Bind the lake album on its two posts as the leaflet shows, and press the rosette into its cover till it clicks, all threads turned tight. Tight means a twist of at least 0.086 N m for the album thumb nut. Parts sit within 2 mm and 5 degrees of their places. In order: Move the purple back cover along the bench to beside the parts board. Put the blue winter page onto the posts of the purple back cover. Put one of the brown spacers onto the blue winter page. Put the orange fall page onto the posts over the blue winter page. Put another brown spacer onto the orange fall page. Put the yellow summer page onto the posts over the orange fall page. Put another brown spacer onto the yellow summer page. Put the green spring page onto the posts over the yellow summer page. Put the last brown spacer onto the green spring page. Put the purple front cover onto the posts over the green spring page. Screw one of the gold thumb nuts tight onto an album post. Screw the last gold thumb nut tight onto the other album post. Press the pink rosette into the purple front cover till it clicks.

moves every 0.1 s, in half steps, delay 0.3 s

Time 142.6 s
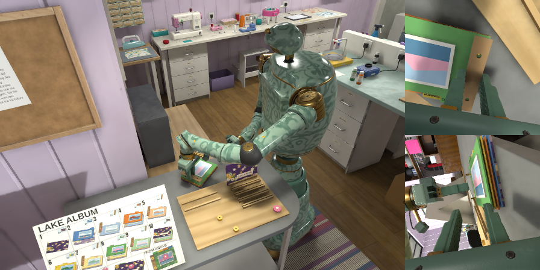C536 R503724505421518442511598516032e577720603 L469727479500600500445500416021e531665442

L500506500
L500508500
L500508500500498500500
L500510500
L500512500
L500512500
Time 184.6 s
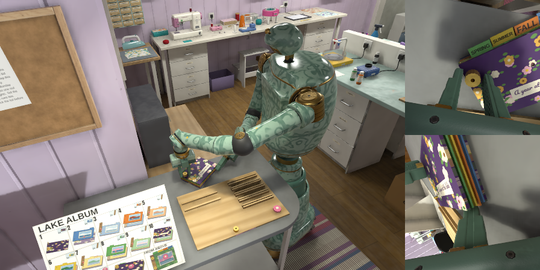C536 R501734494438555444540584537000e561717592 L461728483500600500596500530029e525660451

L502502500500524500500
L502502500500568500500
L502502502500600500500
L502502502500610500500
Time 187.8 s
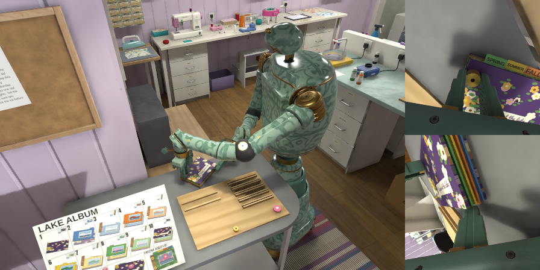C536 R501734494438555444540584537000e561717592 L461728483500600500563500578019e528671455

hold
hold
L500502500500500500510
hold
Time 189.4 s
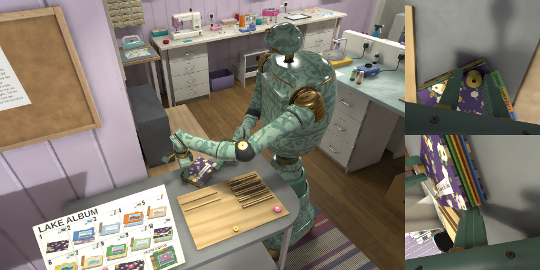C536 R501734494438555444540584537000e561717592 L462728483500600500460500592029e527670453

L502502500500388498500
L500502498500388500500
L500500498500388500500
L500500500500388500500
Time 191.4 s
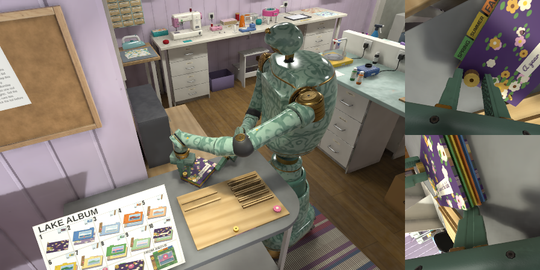C536 R501734494438555444540584537000e561717592 L461729483500600500600500493029e525661451

L502502500
hold
L502502500500500502471
L500502500
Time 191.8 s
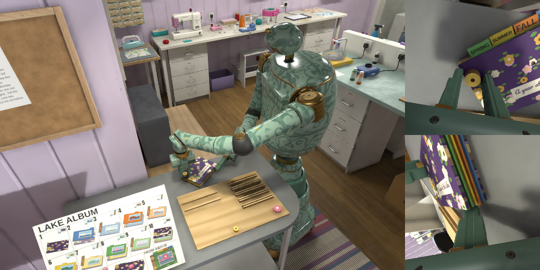C536 R501734494438555444540584537000e561717592 L461728483501600500596499529029e525661452

hold
hold
L500502500500508500500
L500502500500546500500
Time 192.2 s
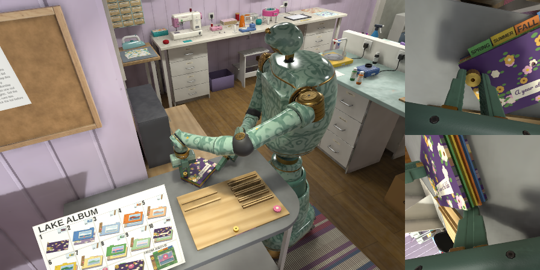C536 R501734494438555444540584537000e561717592 L461728483500600500596500529020e525661451

L500502500500588500500
L502502500500606500500
L502502500500610500500
L502502500500612500500e500502500
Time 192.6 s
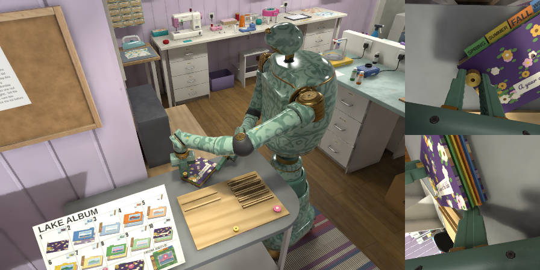C536 R501734494438555444540584537000e561717592 L461728483500600500600500506020e525661451

L500502502500612500500
L500502502502612500500
L502502500502612500500
L502502500500610500500
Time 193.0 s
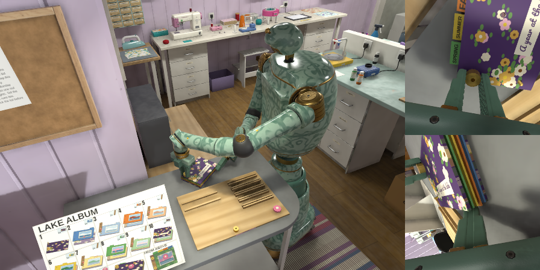C536 R501734494438555444540584537000e561717592 L461728483500600500565500424020e525663452

L500502500500612502500
L500502500502612502500
L500502500502612500500
L500502500500612500500
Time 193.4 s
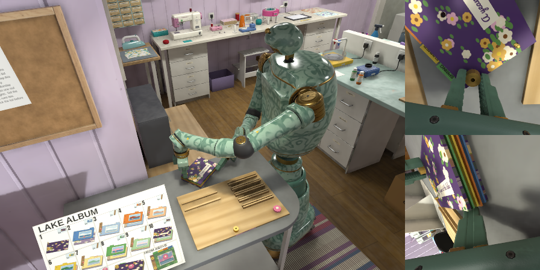C536 R501734494438555444540584537000e561717592 L461729483500600500489500401020e526665452

L502502500500610500500
L502502500500610500500e500500498
L500502500502610500500
L500502498502612500500
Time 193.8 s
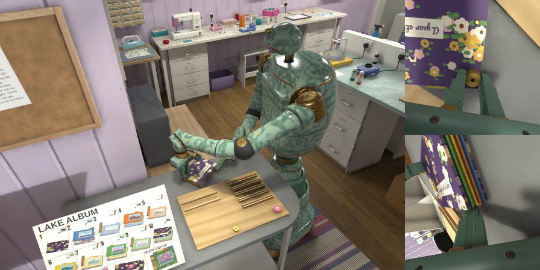C536 R501734494438555444540584537000e561717592 L461729484500600500419500441020e526667453

L500502500500612502500
L500502500500612502500
L500502500500612502500
L500502500502610502500
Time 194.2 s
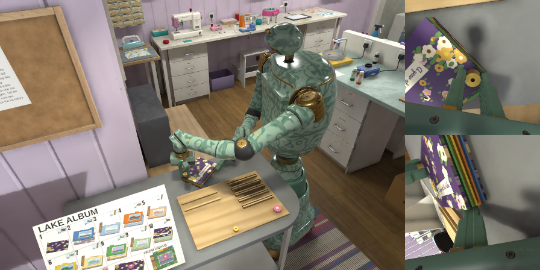C536 R501734494438555444540584537000e561717592 L462729483500600500402500519020e527668453

L500502500502612500500
L500502502502610500500
L500502502502610502500e500498500
L500502502502612502500
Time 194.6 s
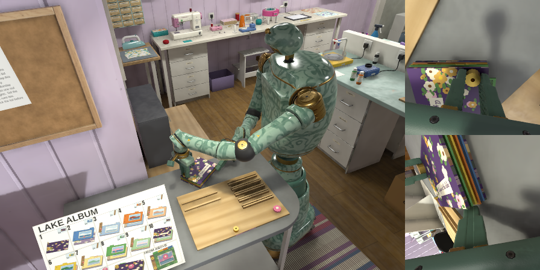C536 R501734494438554444540584537000e561717592 L462729483500600500448500585020e527670454

L500502500502612502500
L500502500502612500500
L500502502500608500500
L502502502500584500500
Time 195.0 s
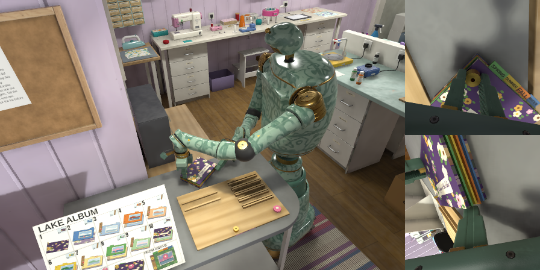C536 R501734494438554444540584537000e561716592 L461729483500600500527500596020e527670454

L502502502502556500500
L502502500502528500500
hold
L500502500500502500500
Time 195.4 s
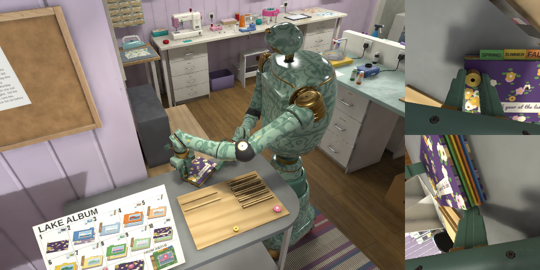C536 R501734494438555444540584537000e561717592 L461729483500600500578500562020e528671455

hold
hold
L500502500500498500510
L500502500500498500509
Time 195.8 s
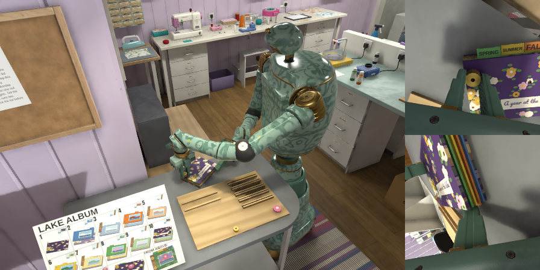C536 R501734494438554444540584537000e561717592 L461729483500600500581500559020e528671455

L502502500500500500500
L502500500
L500500500500492500500
L500502500500454500500
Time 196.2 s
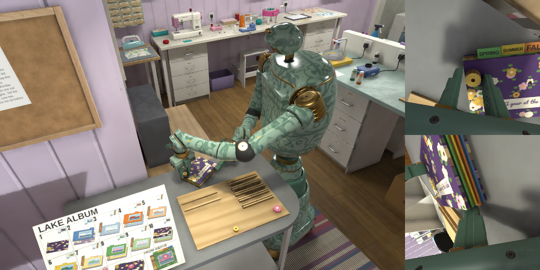C536 R501734494438555444540584537000e561717592 L461729483500600500581500559029e528672454

L500502500500414500500
L500502500500394500500
L500500500500388500500
L502500500500388498500e495490495
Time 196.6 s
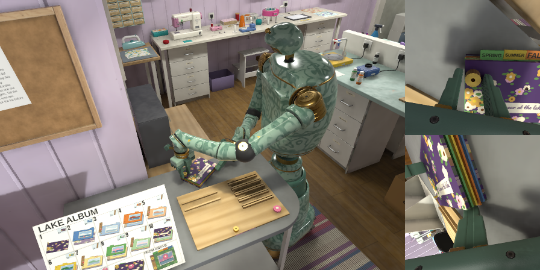C536 R501734494438555444540584537000e561717592 L461729483500600500565500576029e528671454

L502502500498390498500
L500502500498388500500
L500502502500388500500
L500500500500390500500
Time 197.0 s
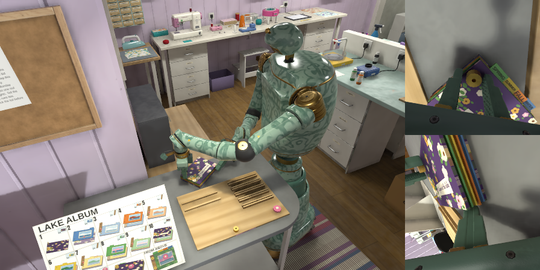C536 R501734494438555444540584537000e561717592 L461729483500600500479500598029e527670454

L502502498500388498500
L502502500500388498500
L500502500498388500500
L500500500498390500500e497486496
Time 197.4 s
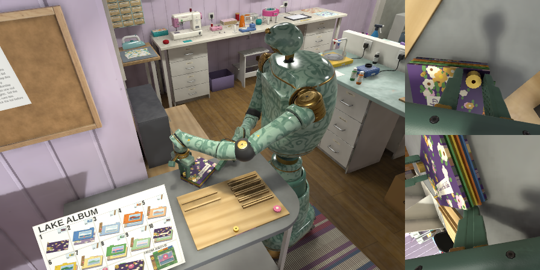C536 R501734494438554444540584537000e561717592 L461729483500600500419500559029e527669453

L500502500500390500500
L502502500500388498500
L502502500500388498500
L500500500500390500500
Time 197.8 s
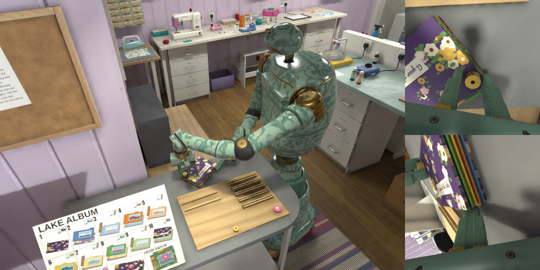C536 R501734494438554444540584537000e561717592 L461729483500600500404500471029e527667453

L500502500500390500500
L502502500500388500500
L502502500500388498500
L500500500500390498500
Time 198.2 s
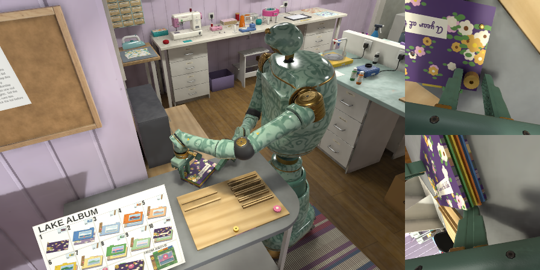C536 R501734494438554444540584537000e561717592 L461729483500600500457500410029e526666452

L500500502500388500500e496484498
L500502500498388500500
L502502500500388500500
L500500500500390500500
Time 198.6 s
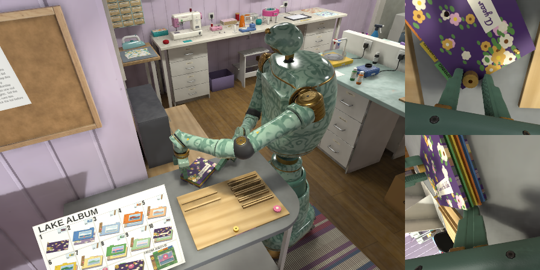C536 R501734494438555444540584537000e561717592 L461729483500600500537500407029e526664452

L500500500500388500500
L502502500500388500500
L502502500500394500500
L500502500500416500500
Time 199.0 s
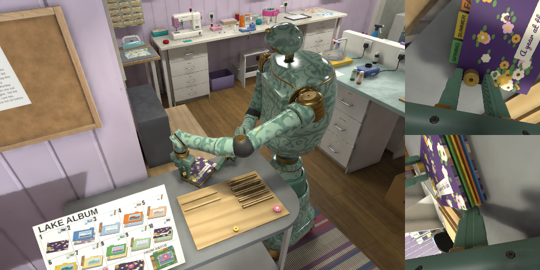C536 R501734494438555444540584537000e561717592 L461729483500600500593500464029e525662452

L500502500500444500500
L500502500500472500500
hold
hold
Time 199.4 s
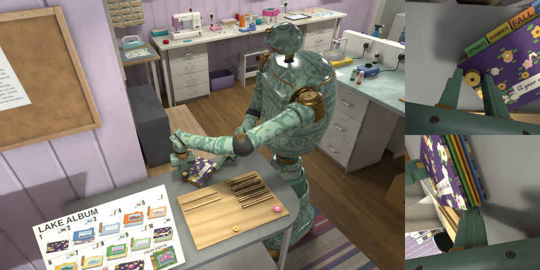C536 R501734494438555444540584537000e561717592 L461729483500600500597500526029e525661451

L502502500500500500471
hold
hold
hold
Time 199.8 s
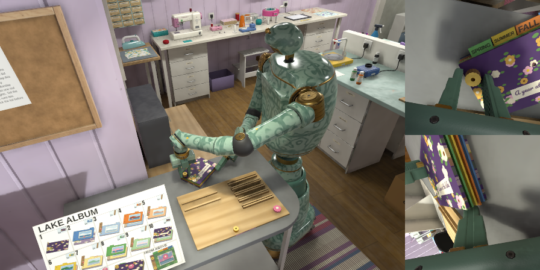C536 R501734494438555444540584537000e561717592 L461729483500600500595500530019e525661451

L502502500500508500500
L502502500500546500500
L502502500500588500500
L500502502500608500500e500502502
L500502502500612500500
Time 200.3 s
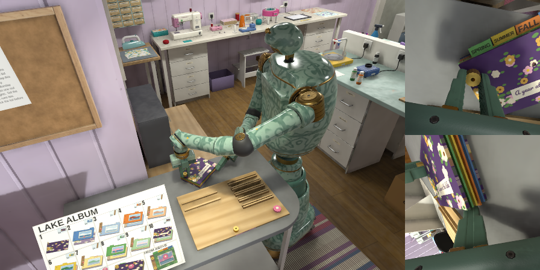C536 R501734494438555444540584537000e561717592 L461729483500600500597500524019e525662451

L502502500500612500500
L502502500500610500500
L502502500500610500500
L500502500500610500500
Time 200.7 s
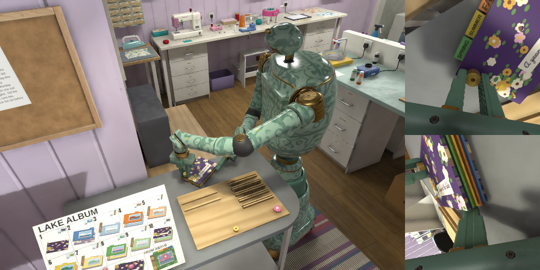C536 R501734494438555444540584537000e561717592 L461729483500600500585500448019e525663452

L500502500502612500500
L500502500502612500500
L500502500502612502500
L500502500502610502500
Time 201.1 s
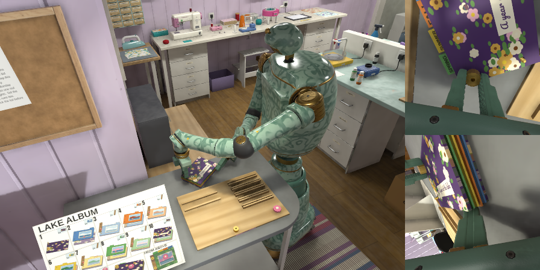C536 R501734494438554444540584537000e561717592 L461729483500600500520500402019e526665452

L502502500500610500500e500500498
L502502500500612500500
L500502500500612500500
L500502500500610500500
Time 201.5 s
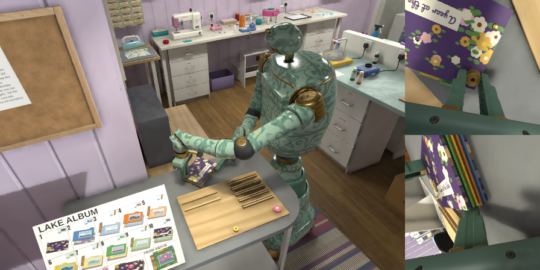C536 R501734494438555444540584537000e561717592 L461729483500600500442500419019e526667453

L500502500502610500500
L500502500502612500500
L500502500502612500500
L500502500502612502500
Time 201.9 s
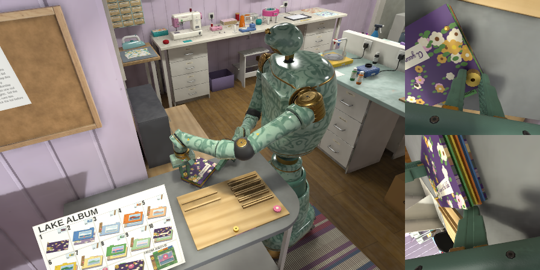C536 R501734494438554444540584537000e561717592 L462729483500600500401500487019e527668453

L500502500502610502500
L500502500500612502500e500498500
L500502502500610502500
L500502502502610502500
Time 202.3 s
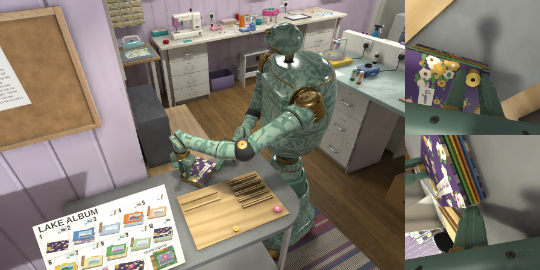C536 R501734494438554444540584537000e561717592 L462729483500600500424500565019e527670453

L500502502502612500500
L500502502502612500500
L500502502502612500500
L502502502502608500500
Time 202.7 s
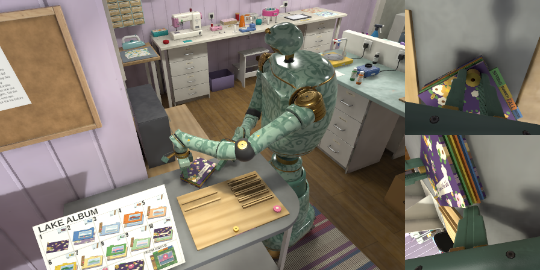C536 R501734494438555444540584537000e561717592 L462729483500600500485500599019e527670454

L502502500502584500500
L502502500502556500500
L500502500502528500500
hold
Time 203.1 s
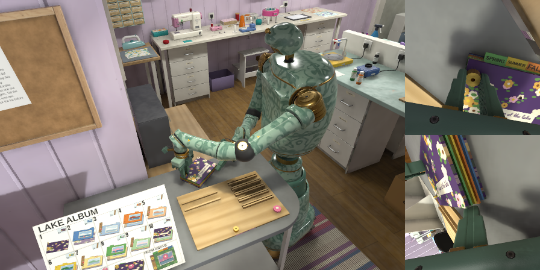C536 R501734494438555444540584537000e561717592 L461729483500600499568500573019e528672455

hold
L500500500500500500510
hold
hold
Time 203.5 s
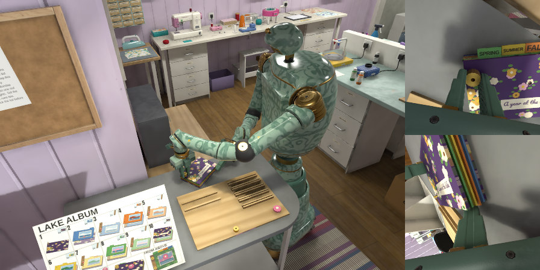C536 R501734494438554444540584537000e561717592 L461729483500600500580500560019e528672455

L502502500
L502502500502492500500
L500502500500454500500
L500502500500412500500
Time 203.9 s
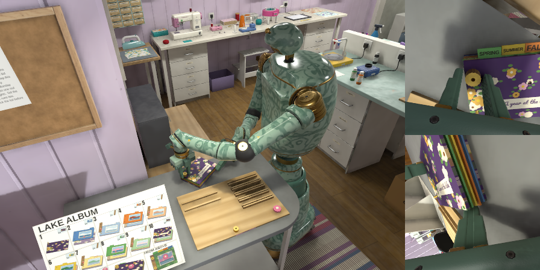C536 R501734494438555444540584537000e561717592 L461729483500600500580500560029e528672455

L500502500500394500500e497490494
L502502500500390500500
L502500500500388500500
L500502500500390498500
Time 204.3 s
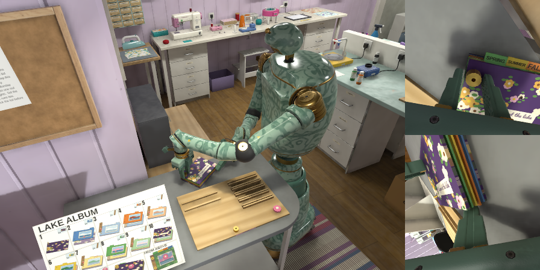C536 R501734494438555444540584537000e561717592 L461729483500600500539500592029e528671454

L500502500500388498500
L500502502498388500500
L502500500498390500500
L502500500500390500500
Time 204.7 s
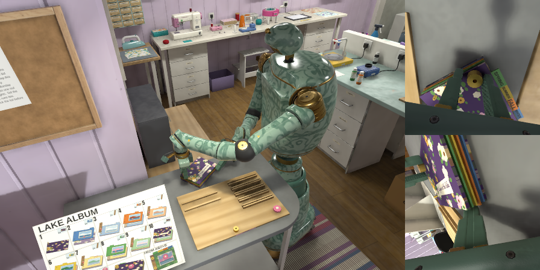C536 R501734494438555444540584537000e561717592 L461729483500600501458500591029e527670454

L500502500500390500500
L500502500500388498500
L500502500500388498500e496486498
L500502500500390500500
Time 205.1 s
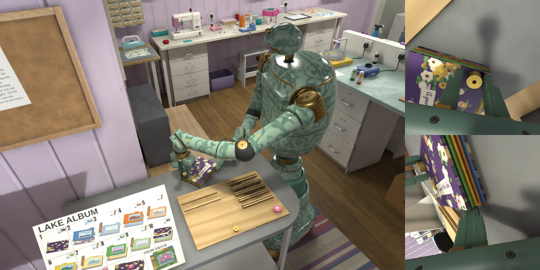C536 R501734494438555444540584537000e561717592 L461729483500600500405500532029e527669453

L502502498500390500500
L502500500500388498500
L500500500500388498500
L500502502498390500500
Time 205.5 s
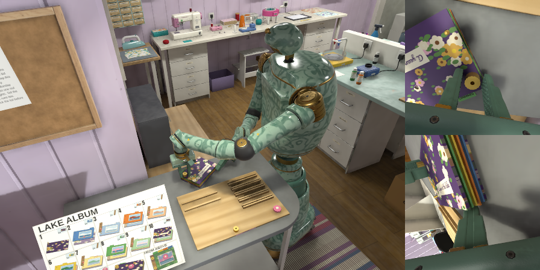C536 R501734494438554444540584537000e561717592 L461729483500600500412500452029e527667452

L502502500498390500500
L502500500500388500500
L500502500500388500500
L500502500500388500500
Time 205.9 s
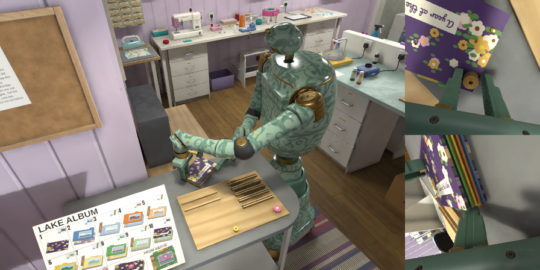C536 R501734494438555444540584537000e561717592 L461729483500600500466499406029e526666452

L500500500500388500500e496484498
L502502500500390500500
L502502500500390500500
L500502500500390500500
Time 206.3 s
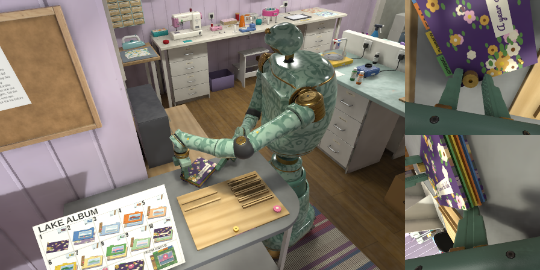C536 R501734494438555444540584537000e561717592 L461729483500600500555500417029e526664452

L500500500500388500500
L500502502500392500500
L500502500500416500500
L500500500500444500500
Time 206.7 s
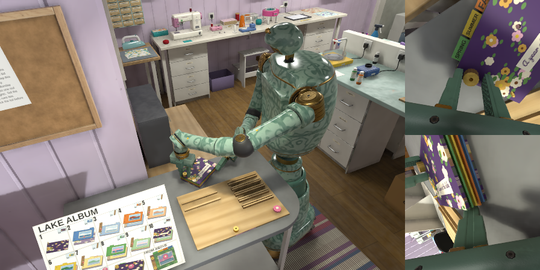C536 R501734494438555444540584537000e561717592 L461729483500600500596500474029e525663452

L502500500500472500500
hold
hold
L500502500500502500471
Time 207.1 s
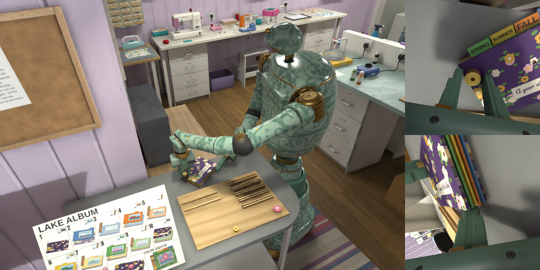C536 R501734494438555444540584537000e561717592 L461729483500600500596500529029e525661452

hold
hold
hold
L500502500500506500500
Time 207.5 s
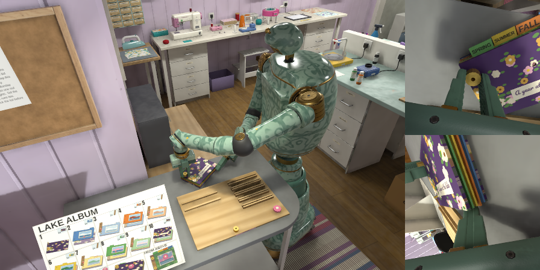C536 R501734494438555444540584537000e561717592 L461729483500600500596500529020e525661452

L500502500502542500500
L500502500502580500500
L502502500500598500500
L502502500500602502500e500500498
L502502500500602500500
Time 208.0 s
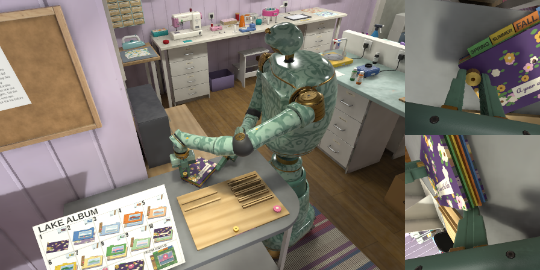C536 R501734494438555444540584537000e561717592 L461729483500600500600500508020e525662452

L502502500500602500500
L502502500500602500500
L502502500502604500500
L500502500502602500500
